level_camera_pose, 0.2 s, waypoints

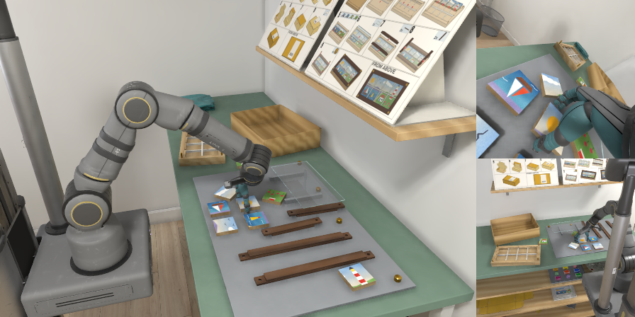R -4 607 913, 0 100 0, -25 0 97, 68, tips 13 -1 105, 17 79 105, 3 80 105. Base. Camera 631, -1 45 89, 100 3 0
R499652478500600500475500597068t500500500i500500500m500500500 B500500500

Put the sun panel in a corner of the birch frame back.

R499652478500600500475500597060t500504500i500495500m500495500
